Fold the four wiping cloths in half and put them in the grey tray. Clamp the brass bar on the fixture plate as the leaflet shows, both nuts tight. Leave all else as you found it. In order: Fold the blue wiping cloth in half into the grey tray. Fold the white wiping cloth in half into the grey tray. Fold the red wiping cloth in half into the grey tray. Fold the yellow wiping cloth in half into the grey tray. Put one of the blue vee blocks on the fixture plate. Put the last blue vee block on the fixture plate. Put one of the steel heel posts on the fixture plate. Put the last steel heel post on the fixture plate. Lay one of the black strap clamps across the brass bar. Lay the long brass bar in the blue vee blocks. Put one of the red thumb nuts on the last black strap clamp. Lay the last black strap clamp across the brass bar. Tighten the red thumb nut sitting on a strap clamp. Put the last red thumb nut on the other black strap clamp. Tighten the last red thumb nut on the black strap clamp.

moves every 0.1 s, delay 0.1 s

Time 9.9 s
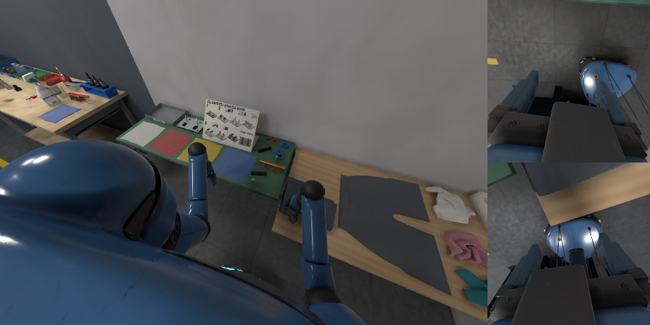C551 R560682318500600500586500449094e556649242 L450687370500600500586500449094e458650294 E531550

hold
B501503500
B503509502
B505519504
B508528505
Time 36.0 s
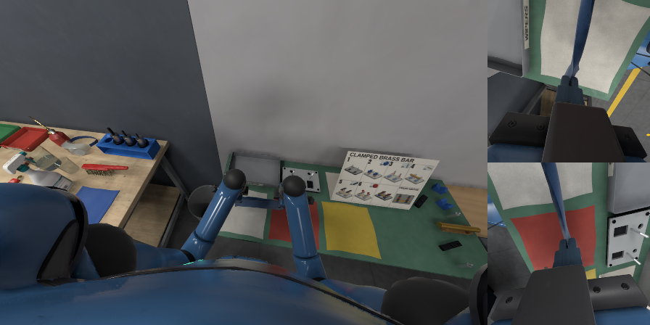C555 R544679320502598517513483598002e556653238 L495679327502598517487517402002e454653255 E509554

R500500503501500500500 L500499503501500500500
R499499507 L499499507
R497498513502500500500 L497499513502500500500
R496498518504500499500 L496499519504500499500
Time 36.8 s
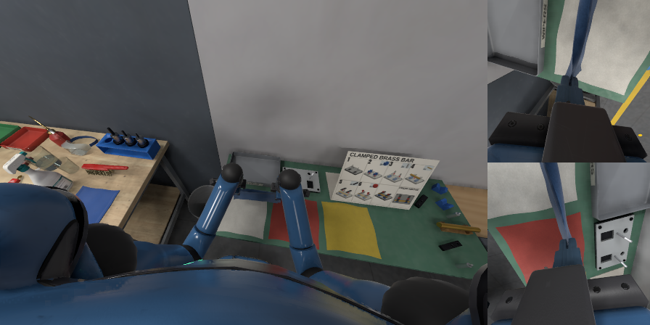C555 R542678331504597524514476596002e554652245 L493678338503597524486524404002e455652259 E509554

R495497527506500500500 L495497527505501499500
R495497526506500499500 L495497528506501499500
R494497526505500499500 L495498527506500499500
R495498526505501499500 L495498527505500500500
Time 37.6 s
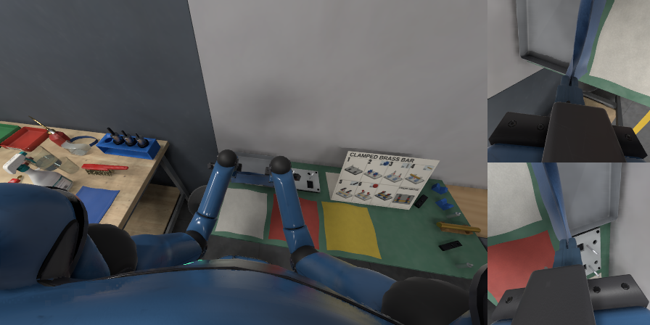C555 R538677355506593537514462592002e551649259 L489677362506593537486538408002e458650270 E509554

R504500527504500500500 L504501527504500500500
R504500527504500500500 L504500527504500499500
R504501527504500499500 L504500527504500499500
R504500527505500499500 L504501527504500499500
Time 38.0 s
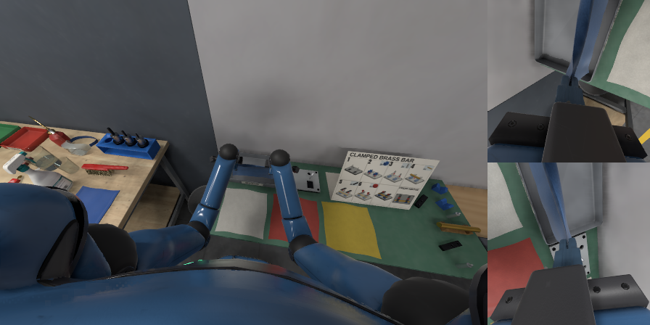C555 R539677367506590542514457589002e550646267 L490677374506590542487543411002e460648278 E509554

R505500526504500499500 L504501526504500499500
R505501525504500499500 L504501525504500499500
R504502523 L504502523504500500500
R503503521502500500500 L503503521
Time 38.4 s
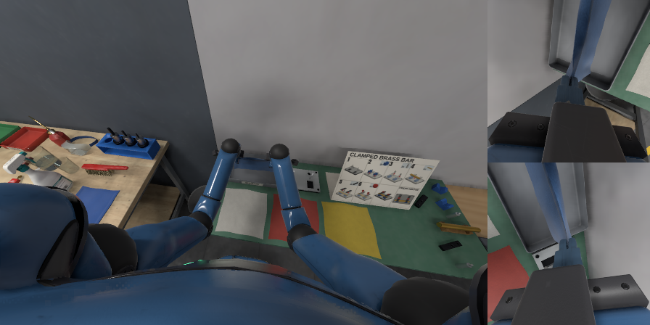C555 R541678379508588547513452587002e550643274 L492678386508588547487548413002e462645285 E509554

R502505518502500500500 L503504518502500500500
R502506516 L503505516
R502506514 L502506514
R502506513 L502506514
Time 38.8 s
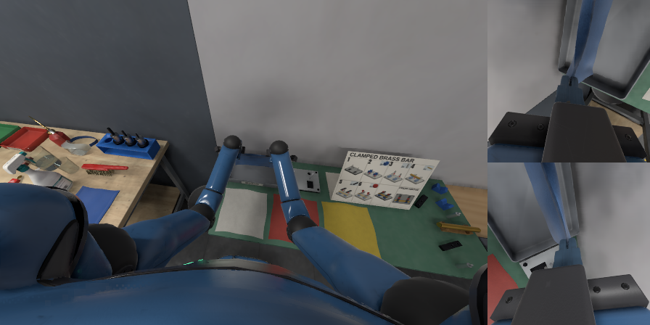C555 R542680387508587549513450586002e549640280 L493680395507587549487550414002e464642291 E509554

R503506513 L502507514
R503506514 L502506514
R502506514 L502507513
R502507513 L502506513
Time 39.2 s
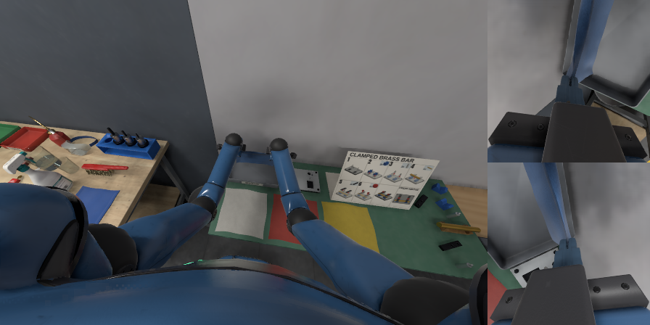C555 R543683393508587549513450586002e549636285 L494683401507587549487550414002e465639296 E509554

R502506512 L502505512
R501504510 L502504510
R501503507 L501503507
R501502505 L500502504
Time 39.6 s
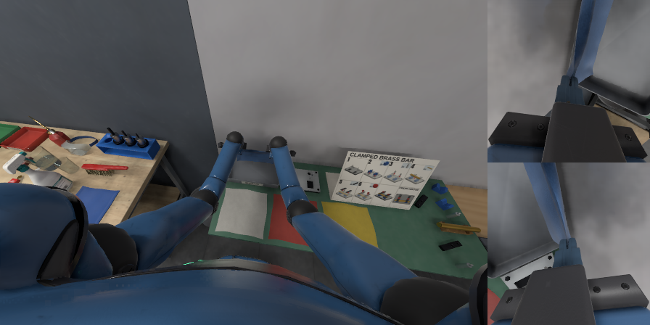C555 R544686399508587549513450586002e549633290 L495686406507587550487550414002e466635301 E509554

L500500502
hold
hold
hold
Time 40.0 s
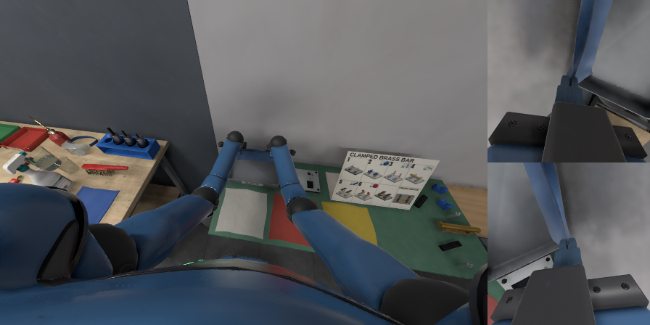C555 R544687400508587549513450586002e549631292 L495687408507587550487550414002e467634302 E509554

hold
hold
hold
hold
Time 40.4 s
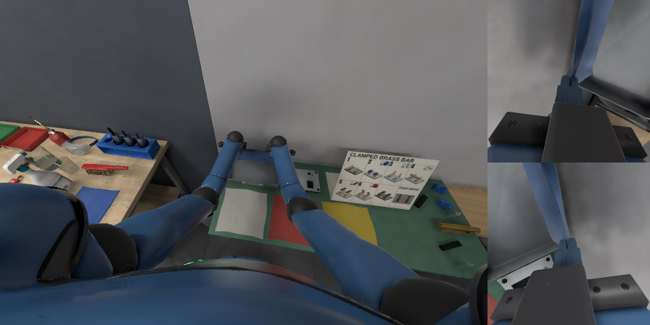C555 R544687400508587549513450586002e549631292 L495687408507587550487550414002e467634302 E509554

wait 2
R500501501 L500501501
R500502502 L501503502
R501505503 L501505503
R501507504 L501507504
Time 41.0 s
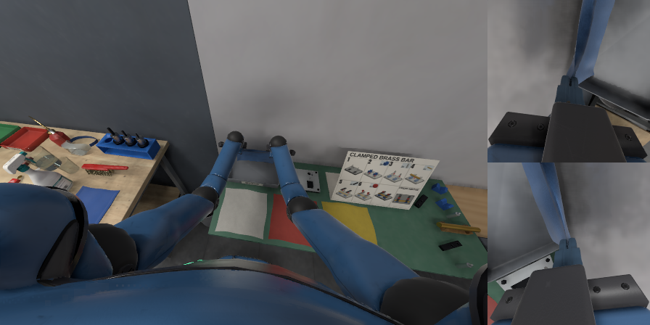C555 R544688401508587549513450586002e549631292 L495688408507587550487550414002e467634303 E509554

R501508503 L500508503
R500508500 L499509500
R499508495 L499508495
R498508490 L499507490
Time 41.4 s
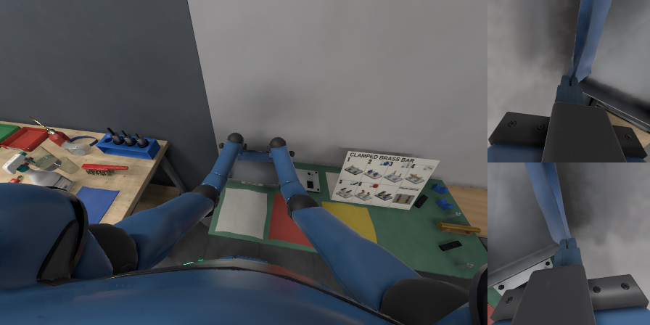C555 R544691401508587549513450586002e549630294 L495692409507587549487550414002e467632304 E509554

R498507486 L498507487
R498506485 L498507485
R498507485 L498507485
R497508486 L498508486
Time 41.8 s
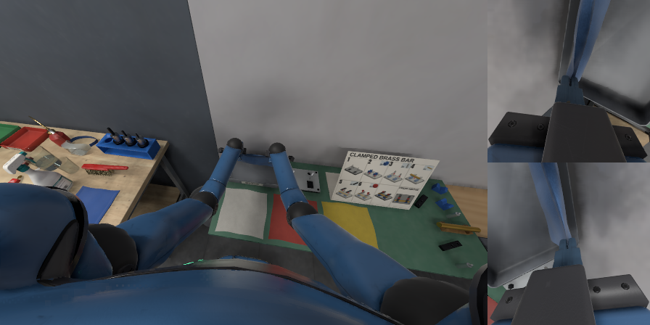C555 R544695396508587549513450586002e549634289 L495695403507586550487550415002e466636299 E509554

R497509487 L498509486
R498509487 L498509486
R498509487 L498509487
R498510487 L498510487
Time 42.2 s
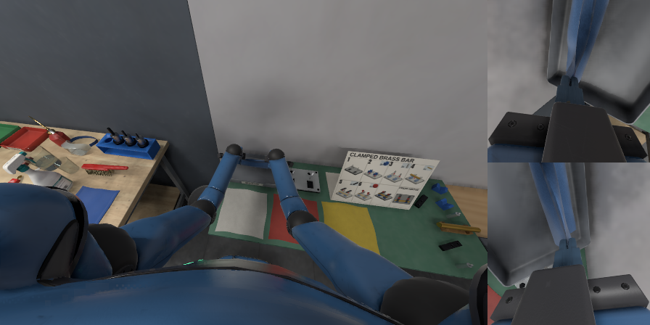C555 R543699390508587549513450586002e549638283 L494699397507587550487550414002e464640293 E509554

R498510487 L498510488
R499511488 L498511488
R499512489 L498511489
R498512490 L498512490
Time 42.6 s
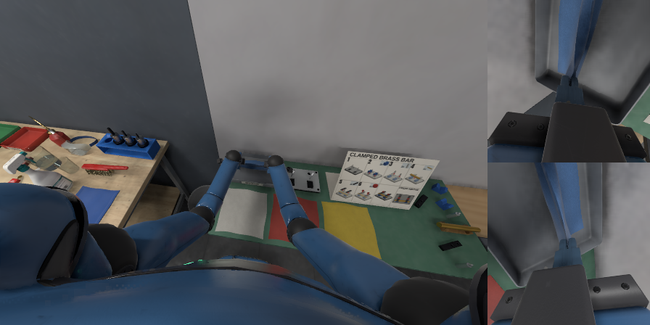C555 R542703385508587549513450586002e549641278 L493703392507587550487550414002e463643288 E509554

R498512490 L499512490
R499512491 L499512491
R499512492 L499511492
R499511493 L499512492
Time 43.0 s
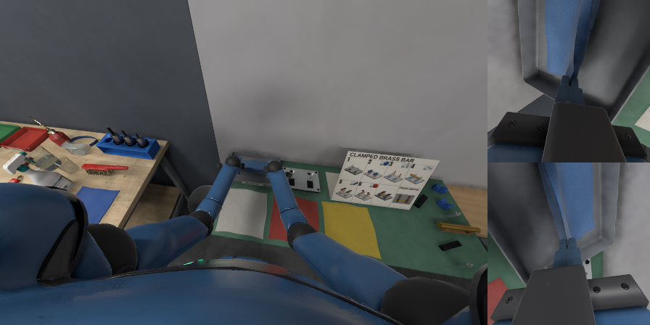C555 R541709380508587549513450586002e550643274 L492709388507586550487550414002e462645285 E509554

R499511493 L499512493
R499511493 L498511494
R499510495 L499510495
R499508496 L499508495
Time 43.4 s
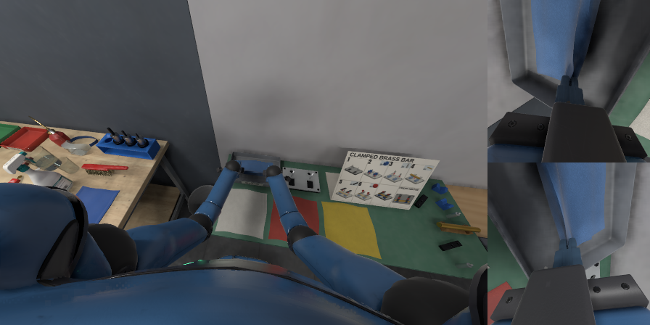C555 R541714378508587549513450586002e550644272 L492714385507586550487550414002e461646282 E509554

R499506497 L499505497
R500504497 L500503498
L500502499
hold
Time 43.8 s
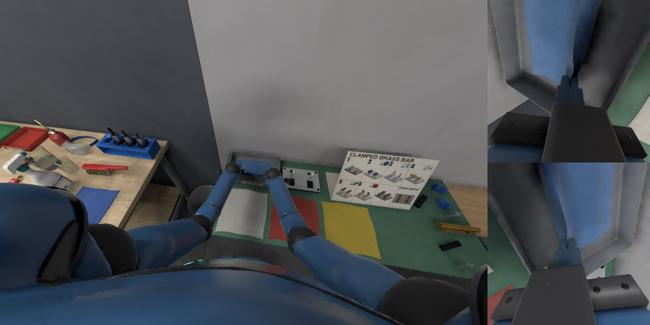C555 R540716376508587549513450586002e550644271 L492716384507586550487550415002e461646282 E509554

hold
hold
R500500499499500500500 L500500498498500500500
R499500497497500501500 L499500496497500500500
R499500494494500501500 L499500494495500501500
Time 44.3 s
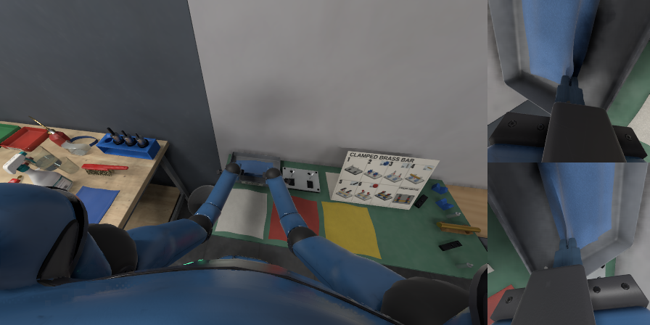C555 R541716376508587549513450586002e550644271 L492716384507587549487549414002e461646282 E509554

R499500491492500501500 L498500492492500501500
R498500489490500502500 L499499490490501502500
R498500488489500502500 L498500488489501502500
R498500489489500501500 L498500489489500502500
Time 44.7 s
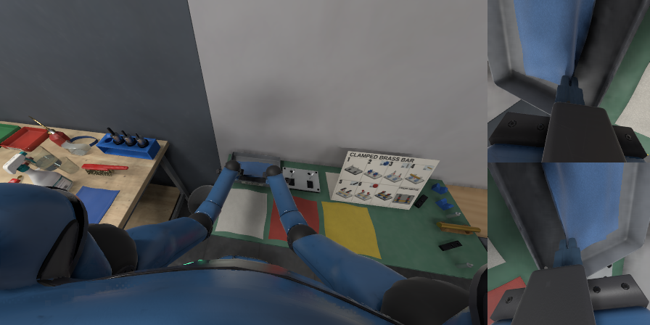C555 R540717373506592539514461591002e550644273 L491717380506592539486539409002e462645284 E509554

R498500491491500501500 L498500490490500501500
R499500493493500501500 L499500493493500501500
R499499495496500501500 L500500495496500501500
R500499497498500501500
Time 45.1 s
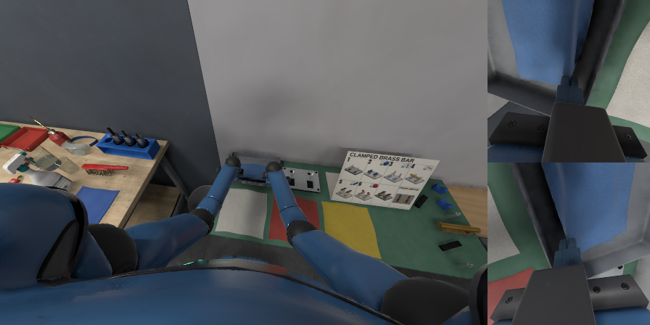C555 R539717368504597526515474595002e549642276 L490717376504597526485526405002e462644287 E509554

L500499499499500500500
hold
hold
R500501500498500500500 L500501500498500500500
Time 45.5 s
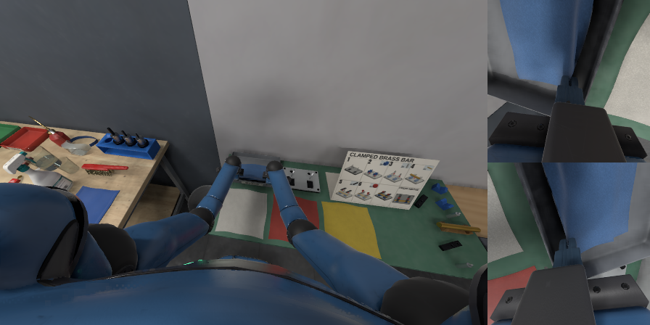C555 R539717368503597524515476596002e549642277 L490717376504597524485524404002e463644287 E509554

R500503500495500500500 L500503500495500501500
R500504500493500501500 L500504499493500501500
R499505499492500501500 L500505499492500501500
R499503496493500501500 L499503497493500501500
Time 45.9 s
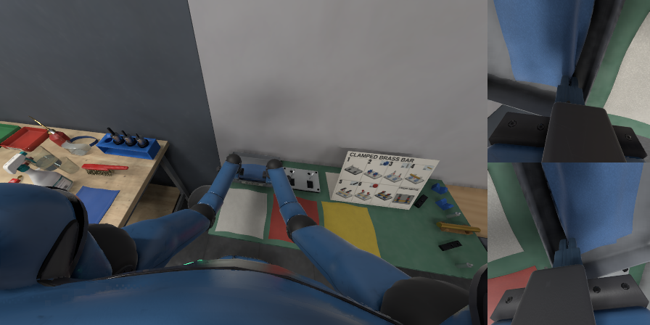C555 R539718368503598518515482597002e549639281 L490718375503598518485518403002e464642291 E509554

R499501495495500501500 L498503494494500501500
R500500496496500501500 L498503493496500501500
R500500496497500501500 L499501496498500501500
hold
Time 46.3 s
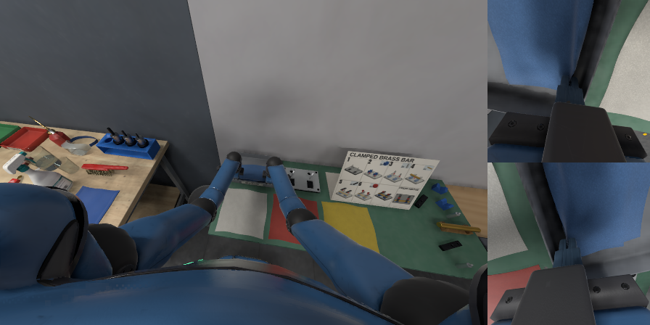C555 R539719366501600510515490598002e549637285 L490719374502600510485510402002e465639295 E509554

hold
hold
R500499500500500499510 L500499500500500500510
R500499501 L500499501
R500499502 L500499502
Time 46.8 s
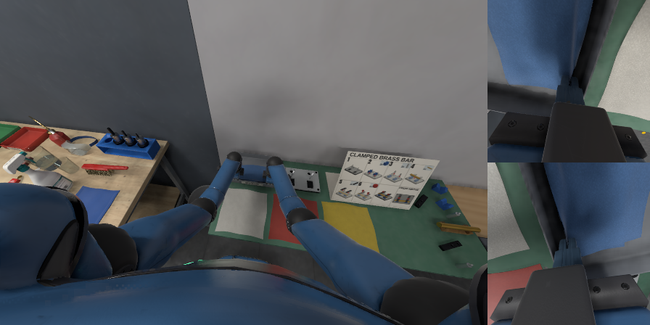C555 R539719366501600509515491598002e549637285 L490719373501600509485509402002e465639295 E509554

R500499503500500501514 L501499503499500500514
R500499503 L501499503
R501499502 L500499502500500500500
hold
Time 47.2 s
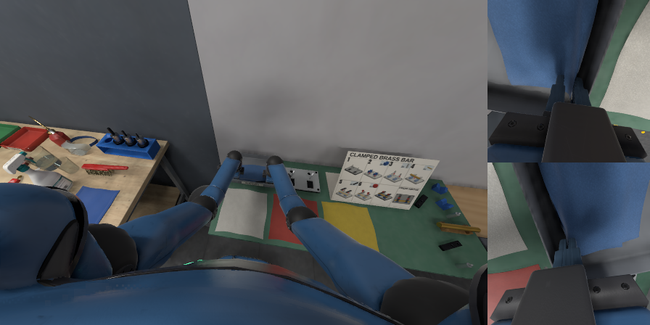C555 R539718367501600509515491598002e549636286 L490718374501600508485508402016e465638296 E509554

R500498500 L500498500
R499496500 L500496499
R499493500 L500494499
R500490499 L500490499
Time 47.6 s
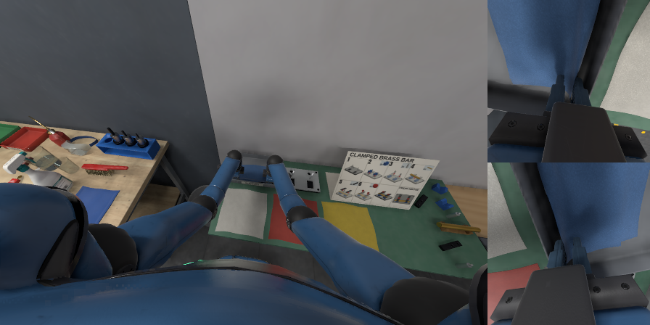C555 R539718367501600509515491598016e549636286 L490718375501600508485509402016e465638296 E509554

R500487499 L500487499
R500486498 L500486499
R500485498 L500485499
R500483497 L500482497
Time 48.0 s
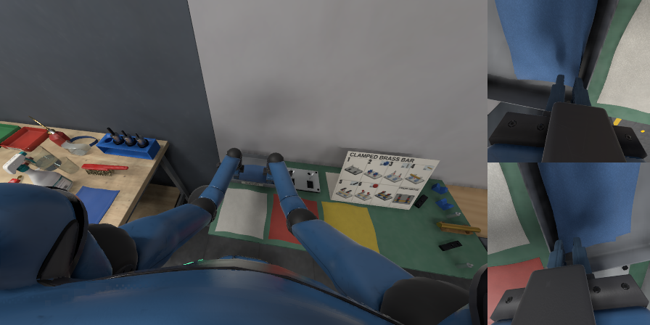C555 R539712367501600509515491598016e549637284 L490713374501600509485509402016e465639295 E509554

R499480495500500499505 L499480495500500500504
R499478492 L498477492
R499475491499500500507 L498475491500500500507
R498474491 L499475490
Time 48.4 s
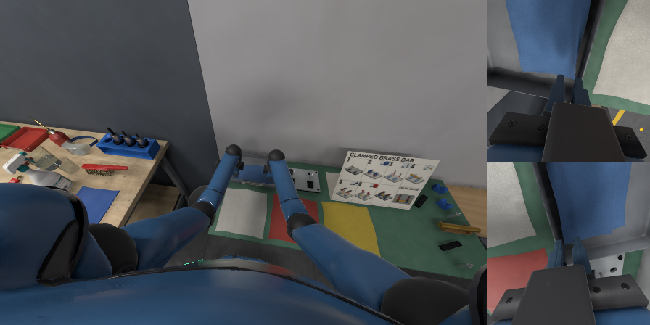C555 R539704365502600509515491598021e549640280 L490704372502600509485509402016e464641291 E509554

R498476491 L499475491
R499480493 L499480493
R500485495 L500486495
R500493497 L500493498
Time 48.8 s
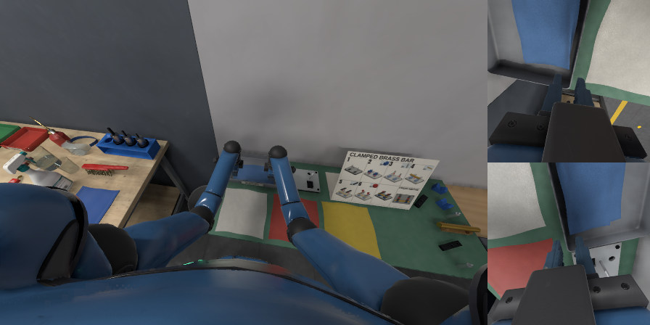C555 R538693361501600509515491598023e550641278 L489693369502600509485509402023e463643288 E509554

R500498499500500500503 L500498499500500500503
hold
hold
hold
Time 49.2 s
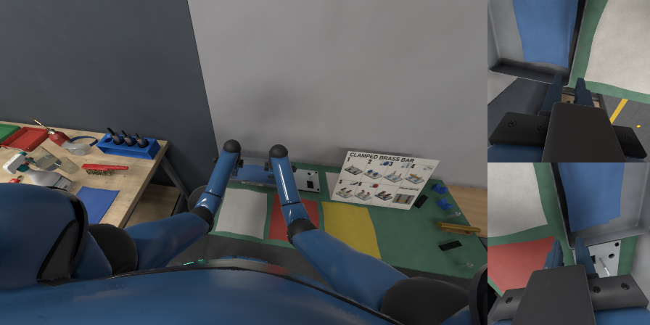C555 R538692360501600509515491598023e550642277 L489692368502600509485509402023e463644287 E509554

hold
hold
hold
R498502495 L498501495499500500500
R495504489499500500504 L496504489499500500504
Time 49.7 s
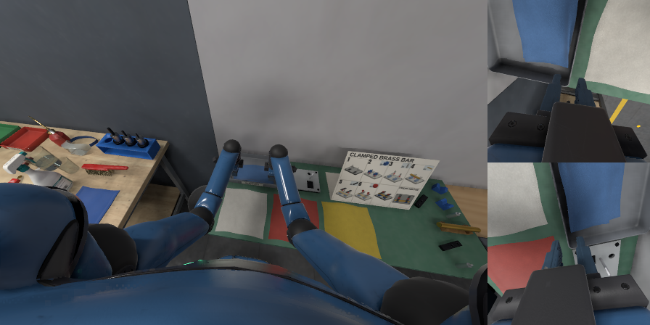C555 R538692360501600509515491598026e550642277 L489692368502600509485509402026e463644287 E509554

R492508480 L493508480499500500500
R490510473499500500508 L490510473498500501508
R489512468498500501500 L488512468498500501500
R488512467497500501504 L488512467498500500505
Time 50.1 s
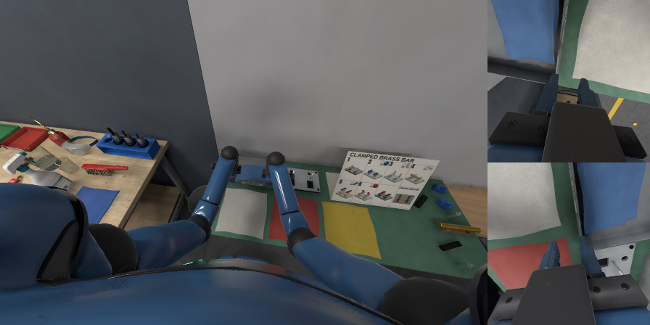C555 R535696351501600507515493599034e549645270 L486695358501600506485506401034e460647281 E509554

R488513466 L488513467498500500500
R488513467498501500504 L489513468497500500504
R488513467497500500500 L489513467
R488513468497500501503 L488513467498500501503
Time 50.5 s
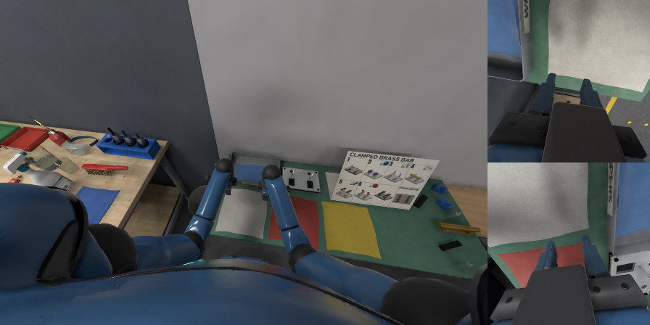C555 R529701336501600504516496599042e550649259 L481701344501600503485503401042e456651268 E509554

R489514470 L489514470498500501500
R490515474498500500500 L491515474498500500500
R493517481 L494517481
R496519488 L496519488499500500500
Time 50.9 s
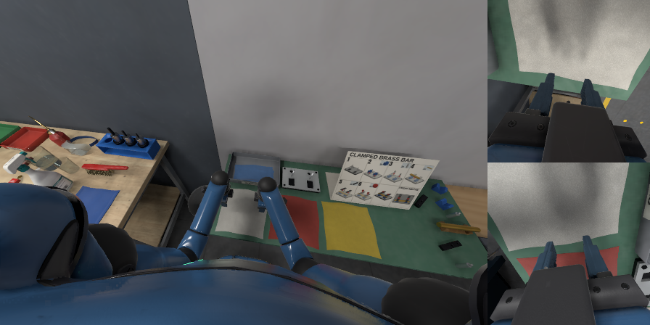C554 R525708324501600500516499599045e551651249 L476708332500600501485501401045e452653256 E509554

R499520493 L498520493
R500519495 L499519496
R499517497 L500517497
R499514498 L500514497
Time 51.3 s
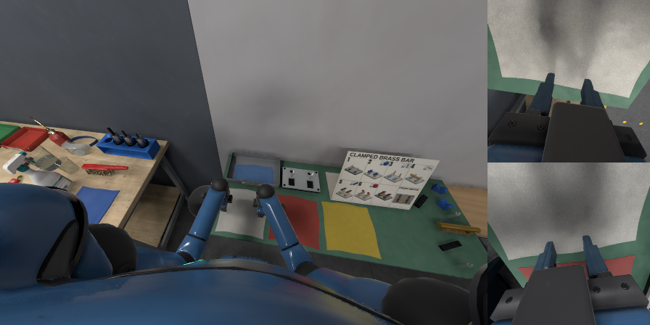C555 R524716321500600500516500599045e552652246 L475716328500600500485500401045e451653252 E509554

R500509499 L500510498
R500506499 L500506499
R500505500 L500505500
R500505500 L500504500
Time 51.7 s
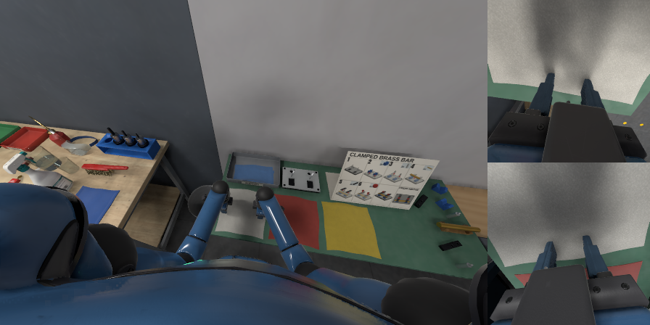C555 R524720320500600500516500599045e552652246 L475720328500600500485500401045e451653252 E509554

R500503500 L500503500
R500501500 L500502500
hold
hold
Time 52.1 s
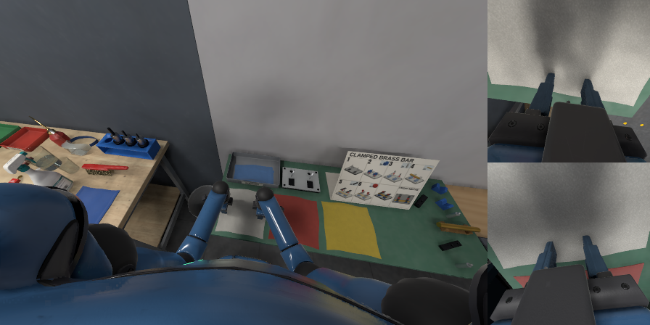C554 R524721321500600500516500599045e551652247 L475721328500600500485500401045e451653253 E509554

hold
R500501500500500500494 L500502500500500500494
hold
hold
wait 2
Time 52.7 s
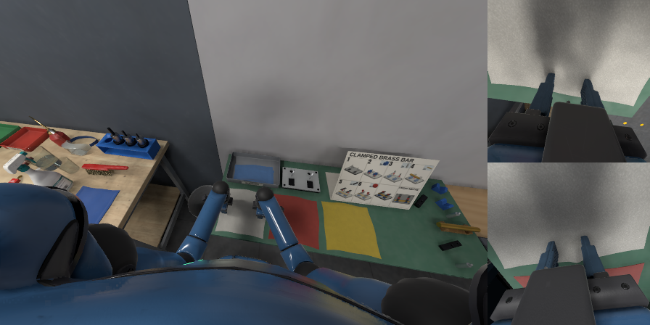C554 R524721320500600500516500599039e552652247 L475721328500600500485500401040e451653253 E509554

hold
R500501500500500501494 L500502500500500500493
hold
R500501501500500500500
